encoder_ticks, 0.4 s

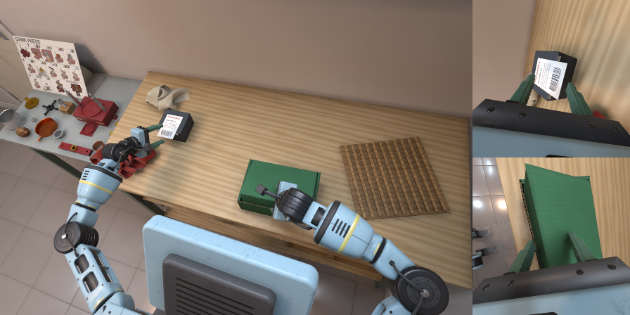R joints 139 28 -94 102 -88 66 -18, 552 -23 133, 32 35 -88, 94 2 34, 64. L joints 117 65 -81 67 -71 39 -107, 716 503 104, 79 -27 -55, -57 0 -82, 60. Torso joints 333. Base. Camera 250 -121 1034, 41 27 -87, 30 -94 -15
3629,2367,983,3207,1052,2800,1839,64,3379,2789,1121,2815,1242,2496,832,60,333,0,0,2048

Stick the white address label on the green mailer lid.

3617,2354,986,3167,1152,2836,1808,86,3364,2756,1129,2772,1258,2493,802,42,333,0,0,2048
